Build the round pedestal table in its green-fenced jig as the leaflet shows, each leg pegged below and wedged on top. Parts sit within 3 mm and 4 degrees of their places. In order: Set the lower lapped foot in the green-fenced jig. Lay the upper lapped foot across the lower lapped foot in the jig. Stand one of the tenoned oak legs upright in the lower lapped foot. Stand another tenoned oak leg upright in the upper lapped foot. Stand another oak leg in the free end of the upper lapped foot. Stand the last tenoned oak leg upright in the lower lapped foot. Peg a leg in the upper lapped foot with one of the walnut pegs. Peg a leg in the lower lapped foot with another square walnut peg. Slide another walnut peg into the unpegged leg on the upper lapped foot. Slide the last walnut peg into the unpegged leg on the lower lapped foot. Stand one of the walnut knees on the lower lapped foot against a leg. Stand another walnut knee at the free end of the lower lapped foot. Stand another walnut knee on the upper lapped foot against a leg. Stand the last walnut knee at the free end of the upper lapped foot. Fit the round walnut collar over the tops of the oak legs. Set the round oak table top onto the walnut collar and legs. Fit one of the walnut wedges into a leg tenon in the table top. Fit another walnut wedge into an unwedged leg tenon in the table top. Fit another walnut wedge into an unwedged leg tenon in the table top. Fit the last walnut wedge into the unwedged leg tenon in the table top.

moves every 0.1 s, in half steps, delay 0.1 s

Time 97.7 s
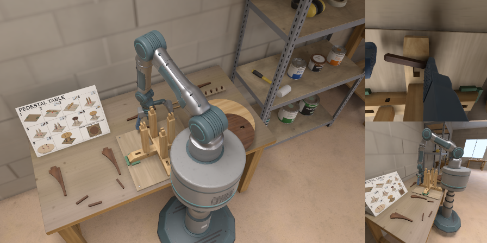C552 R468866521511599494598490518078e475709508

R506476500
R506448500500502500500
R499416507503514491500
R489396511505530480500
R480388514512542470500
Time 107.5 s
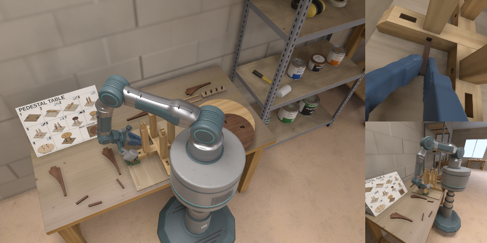C552 R455872496566569529541499409009e440736469

R523498508
R527498512
R533498515
R531496514
R520496508
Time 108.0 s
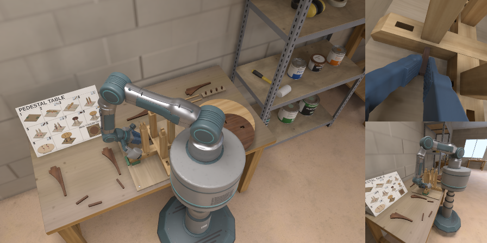C552 R461872499566569529541499409009e442735472

R509498503
R503498500
hold
R501496499500500500506
hold
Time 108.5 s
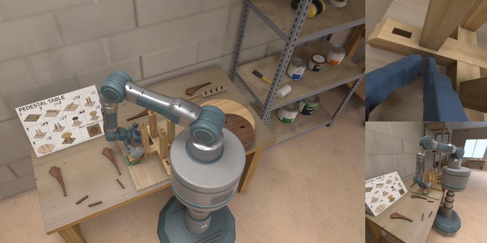C552 R464872500566569529541499409009e442735473

R501498499
hold
R500498497
R487498490
R471498481
R462496476
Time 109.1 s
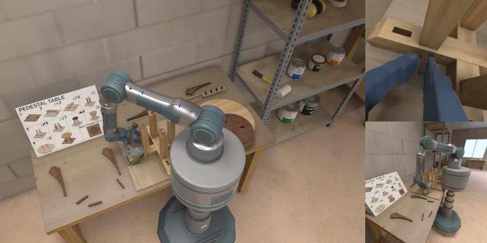C552 R462872500567569529541499409015e442735472

R463496481
R477498492499510504500
R492502503499520507500
R496502513497528511500
R493504513496532513500
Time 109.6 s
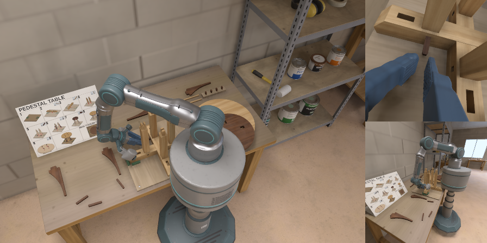C552 R455872497567570524535499406015e441736471

R494502511497532511500
R497500509499524510500
R510498510500514506500
R523496511
R530496512
